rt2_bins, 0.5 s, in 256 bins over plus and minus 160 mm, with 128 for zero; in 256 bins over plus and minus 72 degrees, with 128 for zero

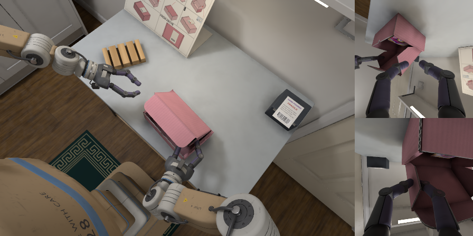R 439 -70 959, 92 19 -33, -20 98 1, 0, tips 0 -8 144, 0 7 146. L 442 211 984, 50 -68 -53, 72 67 -18, 22, tips 0 20 146, 0 -19 146. Base. Camera 256 -121 1670, 27 20 -94, 67 -74 4

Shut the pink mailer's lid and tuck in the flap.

0 128 128 128 128 128 128 254 128 128 128 128 127 128 167 105 149 138 164 149 211 128 128 128 128 128 128 128 128 128
